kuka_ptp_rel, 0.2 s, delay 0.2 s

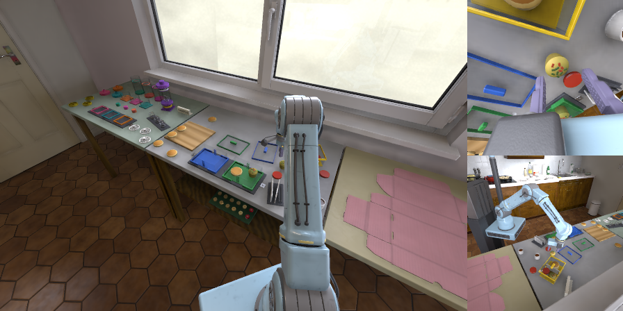R joints 22 50 -6 77 -19 71 37, 590 -268 858, -14 -1 -99, -98 -11 14, 53. Torso joints 467. Base. Head -18 42. Camera 20 159 1461, 71 -23 -67, -31 -95 0

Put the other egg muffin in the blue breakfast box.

PTP_REL {A1 0.26, A2 0.85, A3 0.56, A4 1.14, A5 0.47, A6 -2.76, A7 -0.58}
